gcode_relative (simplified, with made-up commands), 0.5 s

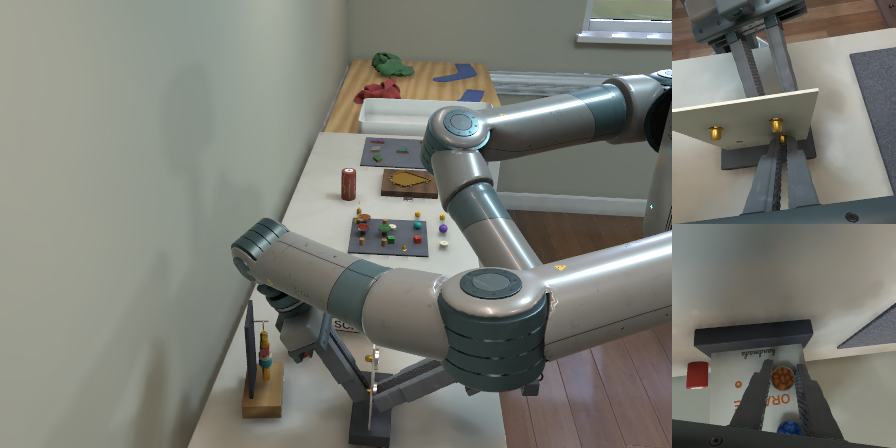R 562 235 63, 86 13 -49, 0 97 26, 28. L 600 235 72, -50 0 -87, 0 100 0, 8. Base. Camera 557 960 722, 9 -88 -46, -99 -11 1

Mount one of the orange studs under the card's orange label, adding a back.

T1 G91 G1 X-1.8 Y0.4 Z-0.5 A0.0 B0.0 C0.0 S0.1
T2 G91 G1 X4.1 Y0.1 Z0.0 A0.0 B0.0 C0.0 S0.0
